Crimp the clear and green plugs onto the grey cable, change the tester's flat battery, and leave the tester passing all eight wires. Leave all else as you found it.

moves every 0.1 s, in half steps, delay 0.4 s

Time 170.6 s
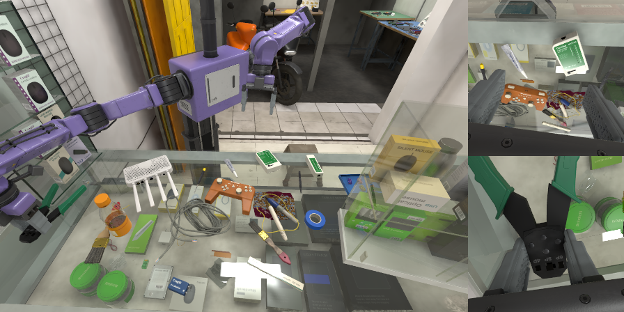C542 R366628324500600499600500492042e378594404 L521603426493595470598500479094e571545513

R544454519501496502500 L574504499502462499500
R540468516 L562504498500472500500e507502513
R535472516 L555504498500476500500e509506512
R543470522502496499500 L566506499502474499500e509506512
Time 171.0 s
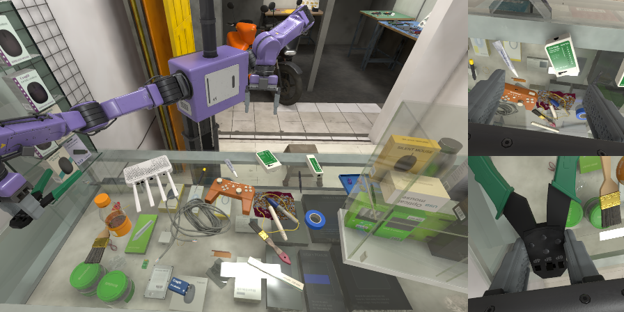C542 R371615325501600500600499492042e379593403 L527604426497595470600500491094e570544515

R564460531502492499500 L589506499499464498500e508502514
R585454542502486499500 L615506499499456498500e510504516
R598460549502478499500 L628508499498452499500e512506513
R603472554502472499500 L632510498498448499500e509506510
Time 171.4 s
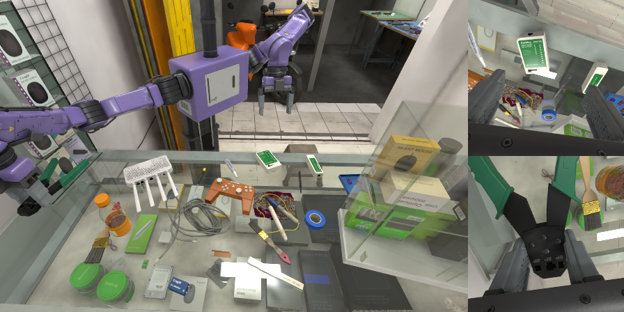C542 R378608329500600499600500494042e378591404 L539605425503596471599500512094e571544518

R602484556501466498500 L631510496495446497500e505504505
R600494558501462498500 L621508495495444495500e502502499
R598502557501458498500 L605506497493448496500
R598506559502458499500 L578504498495460495500
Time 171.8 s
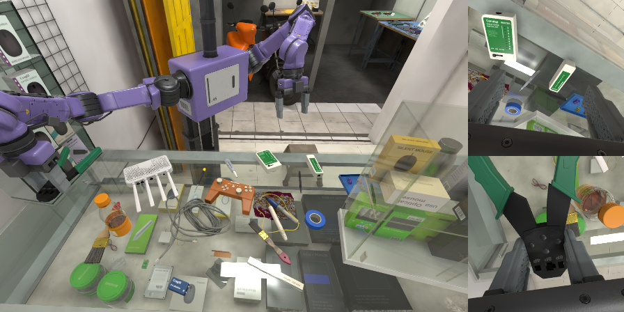C542 R391601335499600500600501501042e376585408 L557606425511596473593499536094e573545520

R596512559502458499500 L546502500495476497500
R594514560502458499500
R591520561502456499500
R589524563502456499500
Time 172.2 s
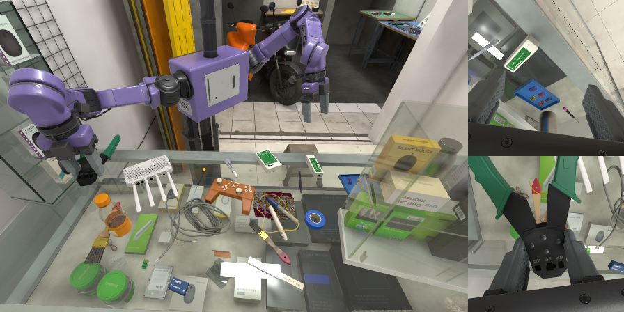C542 R409599345500600499597500523042e374584410 L579608424521595476576500565094e574545521

R589528563502458499500
R587530562502458499500
R584530559502458499500
R577530556502460499500
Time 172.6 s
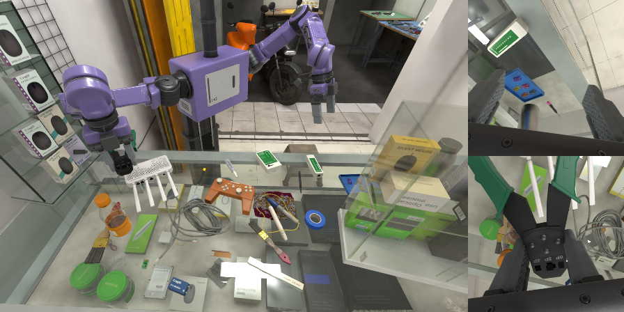C542 R426602355500600499588501548042e375585409 L585608424525594476569500573094e574545520

R571528556502462499500
R566526555500462500500
R564524555500460500500
R563524558500458500500
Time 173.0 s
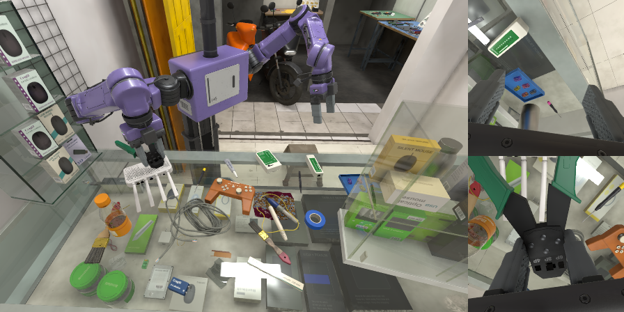C542 R442607366500600500572501569042e377587406 L585608424525594476569500573094e574545520

R559526561502456499500
R558526561502456499500
R554526562502454499500
R552524563500454500500
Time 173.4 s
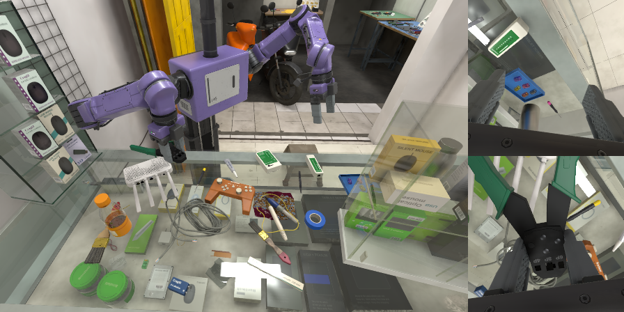C542 R454613376500600499554501584042e381589401 L585608424525594476569500573094e574545520

R549524560500456500500e536506472 Le499500498
R546522558500458500500
R546520556500460500500
R546520556500458500500
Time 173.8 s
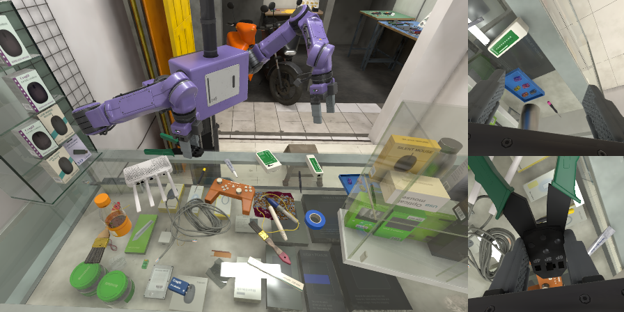C542 R466618388500600500525500597042e388592395 L585608424525594476569500573094e574545520

R546522556502458499500
R537520548500464500500
R523512531500478500500
hold
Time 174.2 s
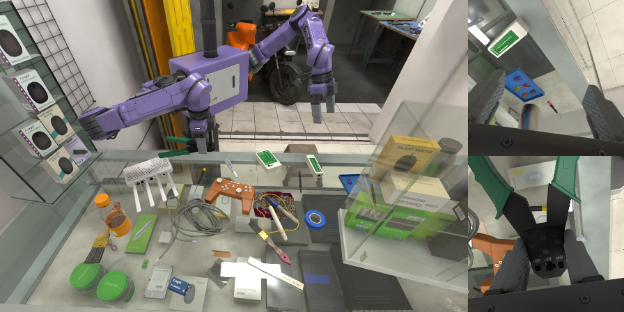C542 R474622397501600499501501600042e394593391 L585608424525594476569500573094e574545520

hold
hold
R500498500501500502500
hold
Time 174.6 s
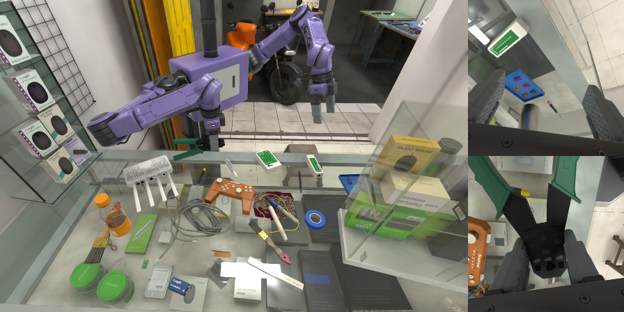C542 R481626405501600500479501598042e402594387 L585608424525594476569500573094e574545520

hold
B500500497
R498498501 B500500484
B500500466
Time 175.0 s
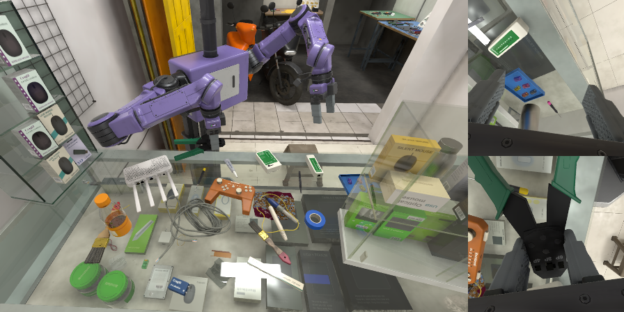C542 R481626406501600500478500598042e402595387 L585608424525594476569500573094e574545520

R496498499 L497498497 B500500449
R493498498 L495498495 B500500444
B500500449
B500500464
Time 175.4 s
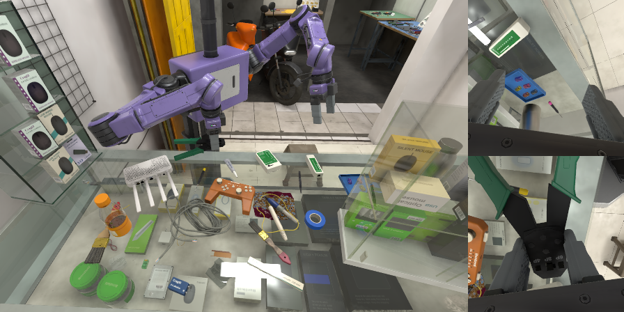C542 R480626406501600500480500598042e401595388 L584608422524594476570500572094e574545519

B500500483
R507498504 L508500506
R507498502
hold
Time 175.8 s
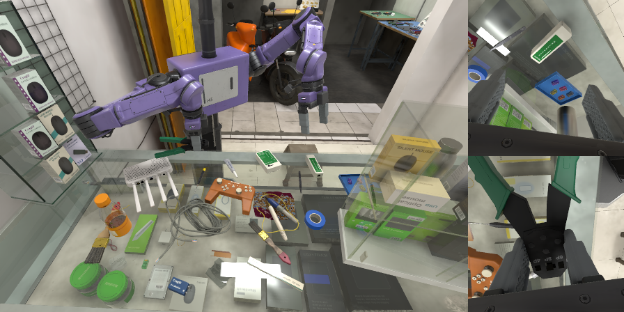C542 R462626404501600500496500600042e380594401 L568608403520594472581500559094e574545499

hold
hold
hold
hold
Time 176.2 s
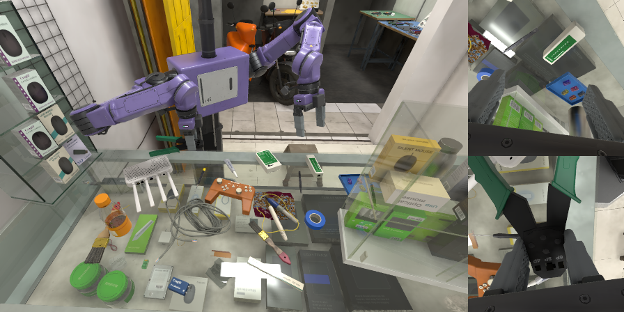C542 R461626405501600500498500600042e380595401 L567608402520594472582500558094e574545499

hold
R525520518501490502500
R547544535501480502500
R565562549501472502500
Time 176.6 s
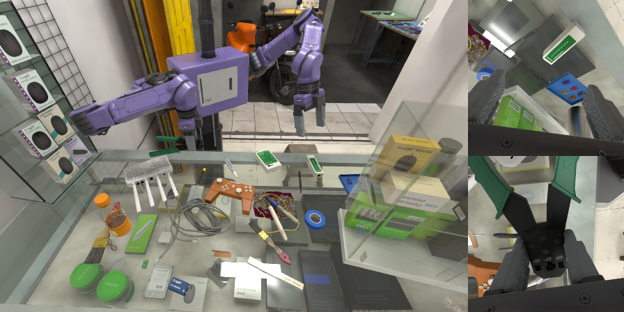C542 R461626405501600500497500600042e380595401 L567608402520594472581500558094e574545499

R567564551500472500500e571546465
R559562544500474500500e565550472
R544562534500480500500e552550484
R524562521500488500500
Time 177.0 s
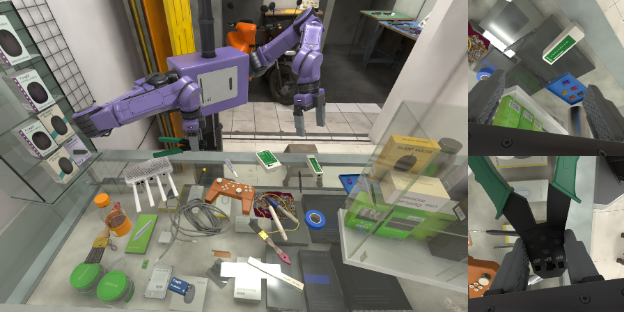C542 R464629407500600500492500600042e384596398 L567608402520594472581500558094e574545499

R509560510
R501548504
R501532502
R500516500
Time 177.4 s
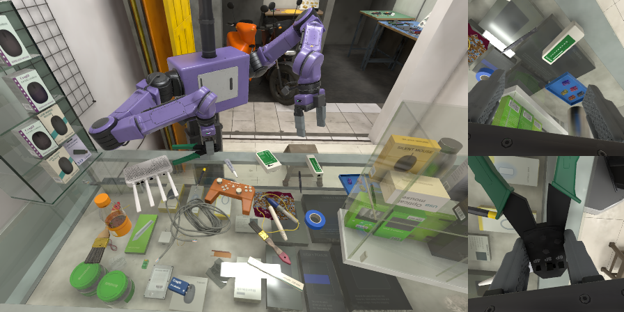C542 R475641415500600500476500597042e396604393 L567608402520594472581500558094e574545499

hold
hold
hold
R501502502500500500518
